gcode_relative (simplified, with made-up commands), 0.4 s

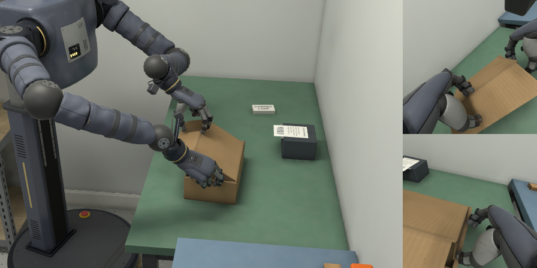R 631 -154 891, -10 42 -90, 99 13 -4, 57, tips 17 10 124, 23 83 125, 6 82 125, -10 41 66, -21 39 59. L 537 -20 966, 9 2 -100, -98 -18 -9, 46, tips 15 -16 125, 24 -77 126, 6 -77 126, -10 -40 66, -22 -39 60. Base. Camera 1111 -1336 1785, -33 80 -50, 92 39 2

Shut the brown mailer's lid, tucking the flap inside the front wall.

T1 G91 G1 X0.0 Y0.0 Z0.0 A0.0 B0.0 C0.0 S54.1
T1 M100 (thumb) -0.5 1.0 0.0
T2 G91 G1 X2.4 Y-0.4 Z-4.8 A1.2 B-7.5 C-0.1 S46.0
